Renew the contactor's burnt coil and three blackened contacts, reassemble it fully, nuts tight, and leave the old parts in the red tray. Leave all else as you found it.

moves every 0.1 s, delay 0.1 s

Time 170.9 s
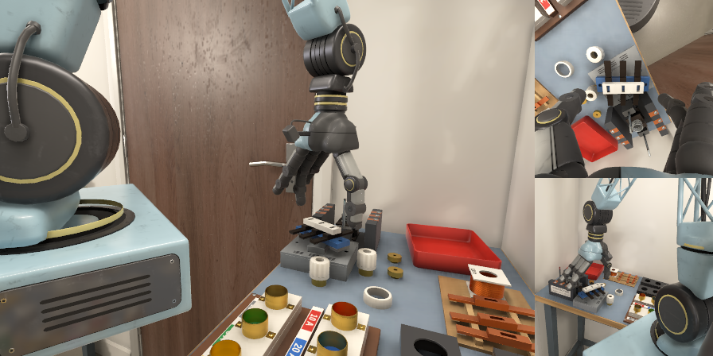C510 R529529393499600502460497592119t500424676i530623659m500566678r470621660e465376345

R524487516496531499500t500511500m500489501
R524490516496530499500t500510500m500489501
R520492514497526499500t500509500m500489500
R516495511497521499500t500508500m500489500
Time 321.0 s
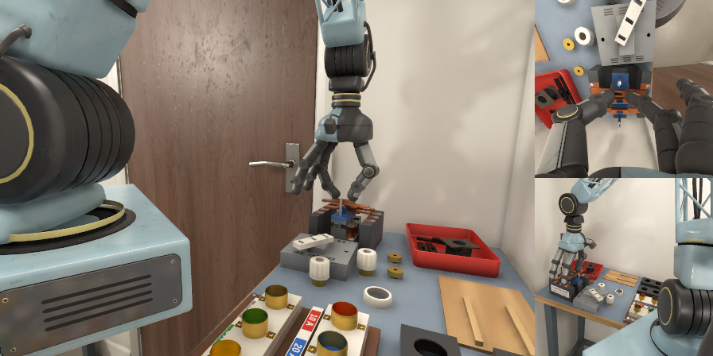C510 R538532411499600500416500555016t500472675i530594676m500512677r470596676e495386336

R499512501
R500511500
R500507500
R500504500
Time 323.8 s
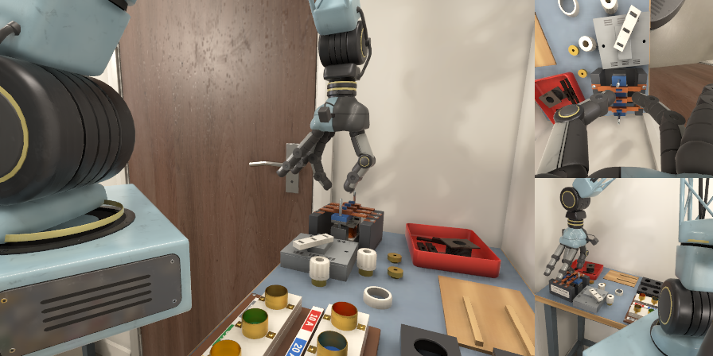C510 R536525408499600500420499560024t500475676i530625657m500522678r470624657e485381334

R487509482500509500500t500502500i500500499m500498500r500500499
R481514474501513501500t500503499i500499500m500495499r500499500
R477519468501516500500t500508497i500497503m500489496r500496504
R476522467501517500500t500502500i500503497m500498500r500501499
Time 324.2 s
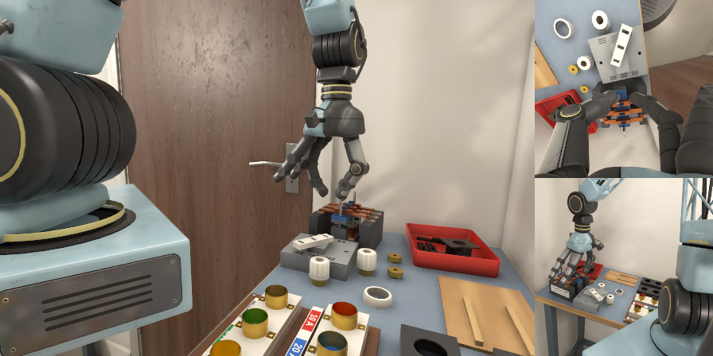C510 R529529399499600501431498572018t500478675i530621661m500519677r470623658e477379333

R480521472501515500500t500499501m500503502r500502499
R485516477501512500500
R489510485500507500500m500504501
R493506491500504500500
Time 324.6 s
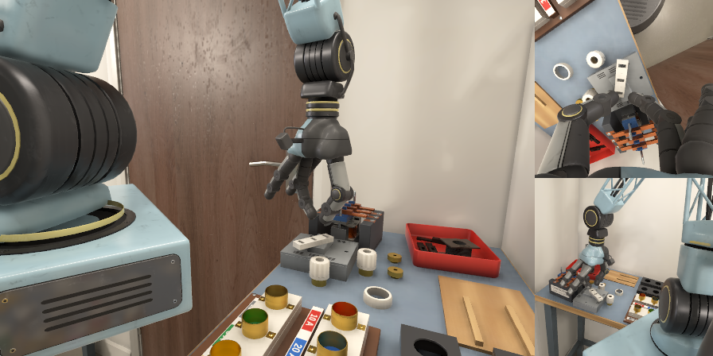C510 R521538387500600503447498585018t500478676i530624657m500519678r470625657e473377333

R497503496500502501500
hold
hold
hold
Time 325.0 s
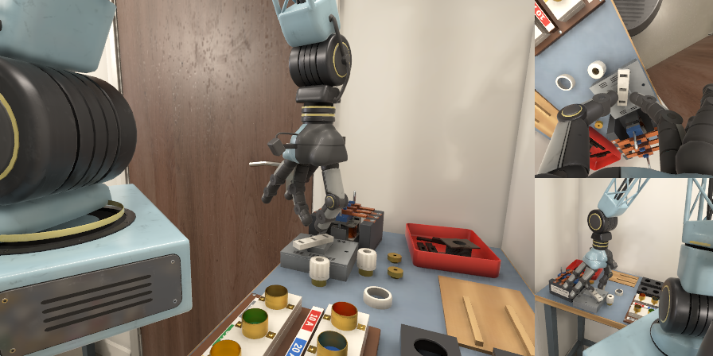C510 R520539386499600503449497586019t500478676i530625657m500520678r470625657e473377333

hold
hold
R500504501499500500500
R500508501
R501511501
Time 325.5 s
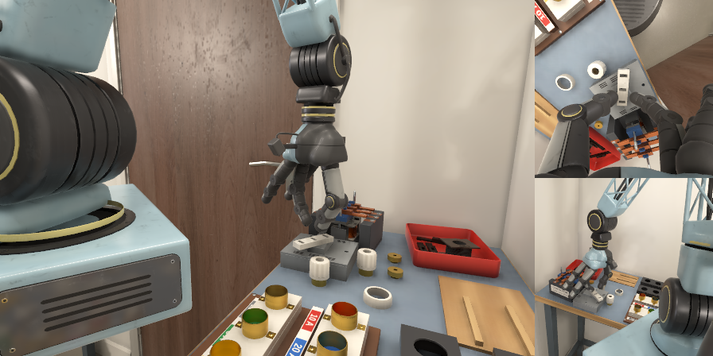C510 R520540387499600502449498586019t500478676i530625657m500520678r470625657e475378333

R500512500
R500510500500500499500
R500507500
hold
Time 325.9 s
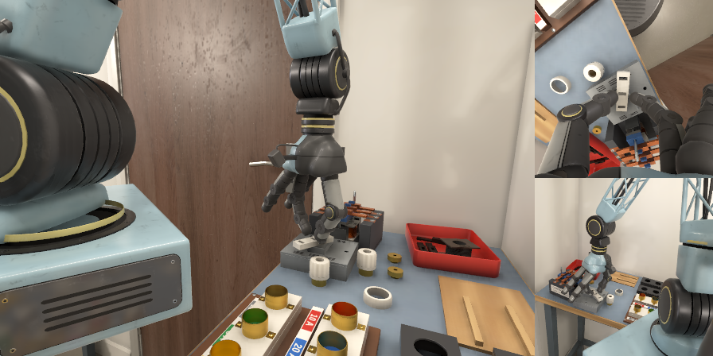C510 R520544386499600502449498586019t500478676i530625657m500520678r470625657e480379334

hold
hold
Rt500503500m500497500
Rt500505500m500495500
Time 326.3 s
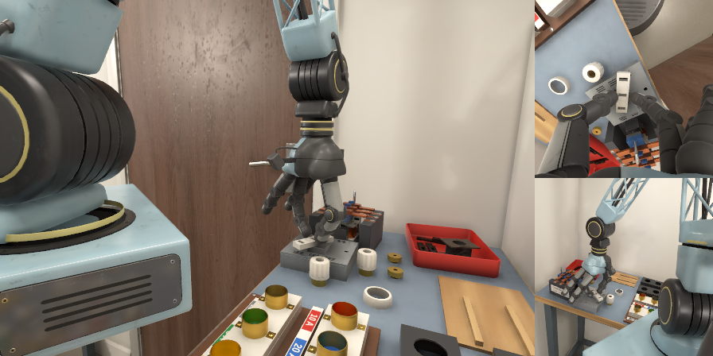C510 R520545387500600502449498586017t500479676i530625657m500519678r470625657e480379335

hold
Rt500505500m500495500
Rt500503499m500495498
Rt500504498i500496503m500492497r500498502
Rt500505498i500495505m500491497r500496503
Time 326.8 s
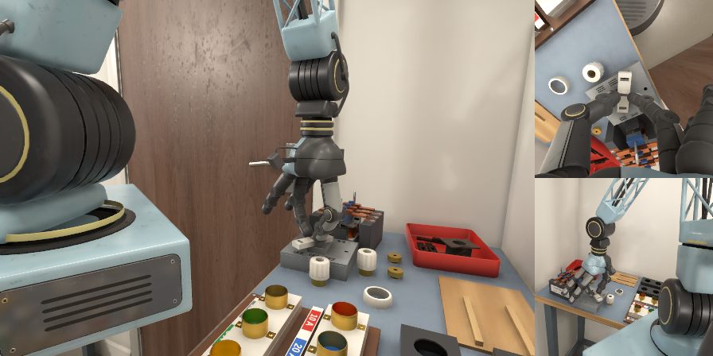C510 R520545387500600502449498586009t500483676i530624657m500515678r470625657e480379335

Rt500505498i500495504r500496504
Rt500505499i500494505m500493498r500496503
Rt500504499r500494505
Rt500504499i500494504m500493497
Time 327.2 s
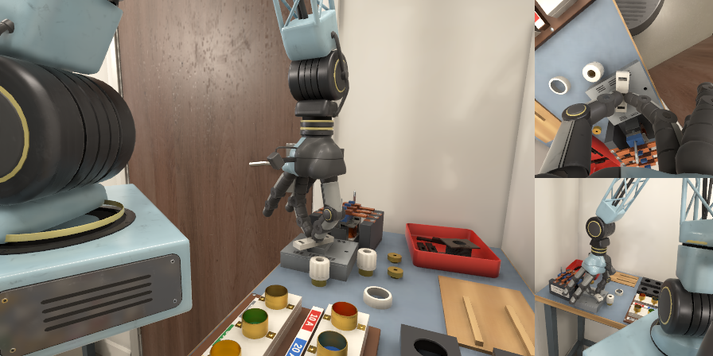C510 R520544387500600502449498586000t500487674i530617663m500510677r470619662e480379335

Rt500505498i500494504m500492496r500494504
R500500500i500494504m500490496
R500497500t500506498i500496503m500489495r500496502
R500494500t500507497i500496503r500495503
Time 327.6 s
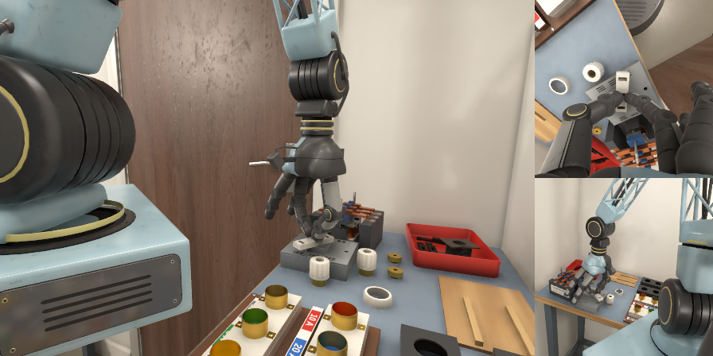C510 R520544387500600502449498586000t500487674i530611667m500510677r470613666e479379334

R501489502500503500500t500508497i500496502m500488494r500495504
R503485504500509500500t500509496i500496502m500487493r500495504
R503485504500511500500i500497502m500486493r500495503
R503490503500509500500t500510495i500497502m500485492r500497502
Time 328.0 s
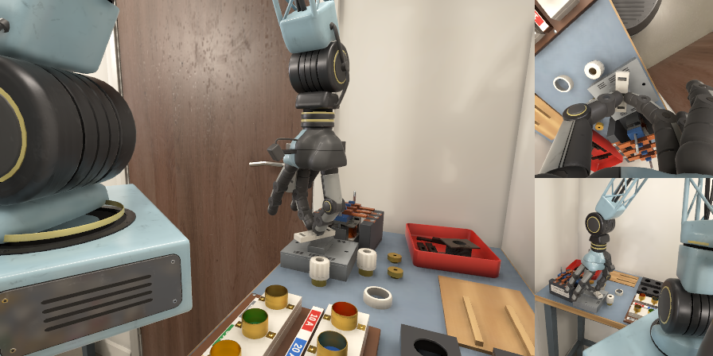C510 R521539388500600502458498591000t500486675i530606670m500509676r470607670e473377335

R504493504500511500500t500511495i500497502m500484492r500498501
R506492507500519501500t500512495i500496502m500483492r500497502
R509489510500527500500t500513494i500496502m500482491
R511487512500533500500i500496502m500481490r500497502
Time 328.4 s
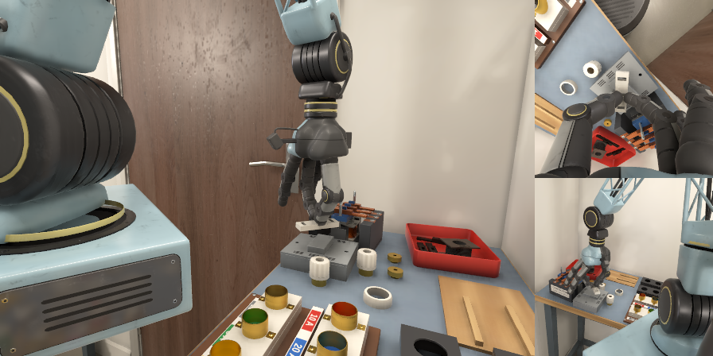C510 R523535390500600502478498598000t500486675i530603672m500509676r470604672e471377336

R512486514500537500500t500514493i500497502m500479489r500498501
R512486515500538500500t500515493i500497502r500498501
R512487515500538500500i500496502m500477488r500498501
R512488515500539500500r500497501
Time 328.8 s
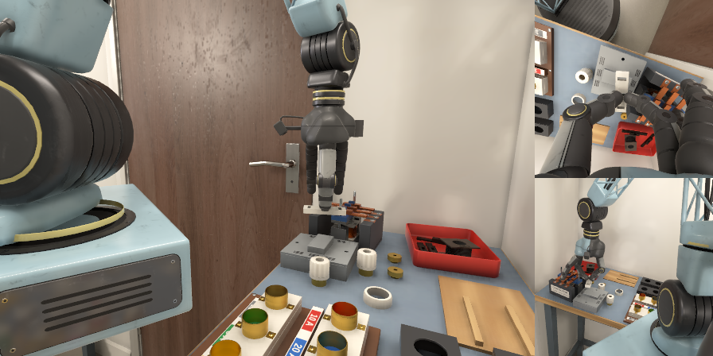C510 R529529397500600501539499592000t500486675i530598675m500509676r470601674e470377339

R513490514500539499500
R512492514500538499500i500498501r500497501e506502505
R512493515501538499500r500496501
R513495514501538500500
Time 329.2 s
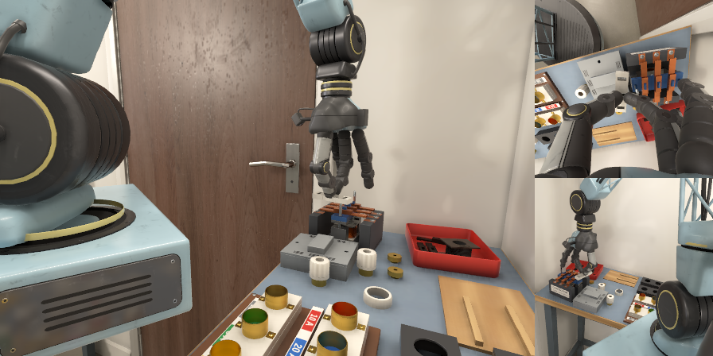C510 R534526402501600500579499562000t500486675i530596676m500509676r470597675e473378342

R512496515500538500500
R512496515500538500500
R512497515500539499500
R512497514501539499500
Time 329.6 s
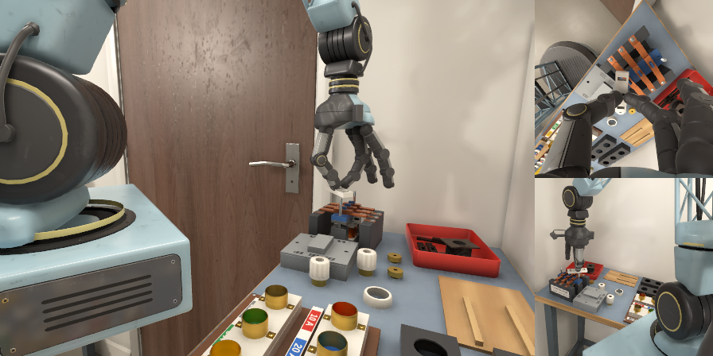C510 R540524409501600499600499502000t500486675i530595676m500509676r470594676e476379347

R513498514501538499500
R512500514500537500500
R509508511500529500500
R506517507500517500500
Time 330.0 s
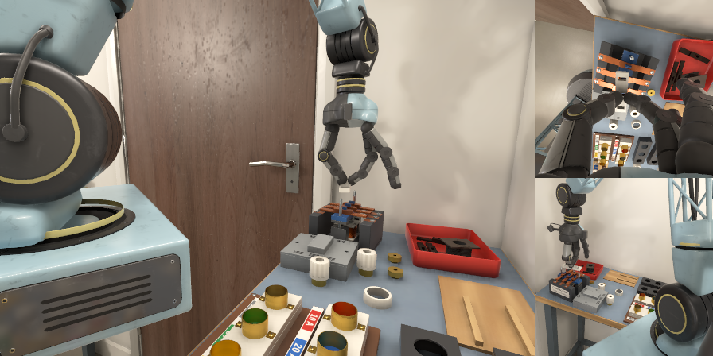C510 R545525415501600499588499452000t500486675i530595676m500509676r470594676e480381352

R502520502501507499500
R501515501501502499500
R500508500
R500503500500500500500
